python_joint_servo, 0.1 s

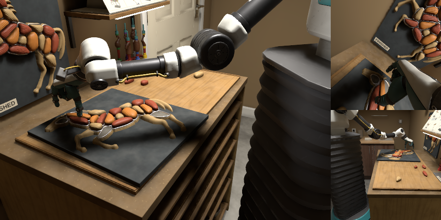R joints 43 -2 45 -35 -57 52, 673 -285 77, 10 -8 -99, 76 -64 13, 54, tips 16 -1 124, 15 92 125, 6 44 74, -10 40 66, -22 39 59. Torso joints 443. Base. Camera 526 513 471, -17 -86 -47, -98 20 -1
arm.servo_j([0.755, -0.037, 0.788, -0.613, -0.996, 0.910])
arm.gripper.move(0.054)
arm.move_thumb(0.016, -0.001, 0.124)
arm.move_index(0.015, 0.092, 0.125)
arm.move_middle(0.006, 0.044, 0.074)
arm.move_ring(-0.010, 0.040, 0.066)
arm.move_little(-0.022, 0.039, 0.059)
torso.move(0.443)
base.move(0.000, 0.000, 0.000)

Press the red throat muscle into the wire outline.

arm.servo_j([0.728, -0.050, 0.871, -0.556, -1.077, 0.850])
arm.gripper.move(0.052)
arm.move_thumb(0.015, 0.001, 0.124)
arm.move_little(-0.021, 0.039, 0.059)
